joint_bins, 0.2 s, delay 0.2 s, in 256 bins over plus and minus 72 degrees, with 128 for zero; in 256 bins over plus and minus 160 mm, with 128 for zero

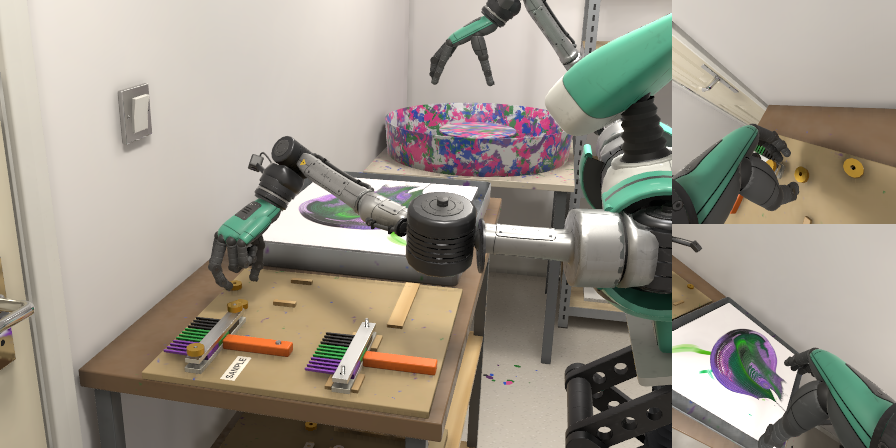R joints 159 81 -92 98 95 -105 18, 424 -420 333, 0 0 -100, 100 0 0, 96, tips 15 -12 123, 21 106 124, 4 106 125, -13 107 122, -28 104 102. L joints 104 12 -78 51 45 -97 84, 721 143 71, 0 1 -100, -64 -77 -1, 37, tips 15 -21 125, 23 -72 125, 6 -73 126, -10 -40 66, -22 -39 59. Torso joints 153. Base. Camera 243 1273 577, 25 -91 -32, -96 -26 0

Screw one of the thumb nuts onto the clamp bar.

128 128 128 128 128 128 128 255 128 128 128 128 128 128 128 128 128 128 128 128 128 128 128 124 129 128 130 126 130 131 93 128 127 128 128 129 128 129 129 128 128 128 128 128 128 128 128 128 128 128
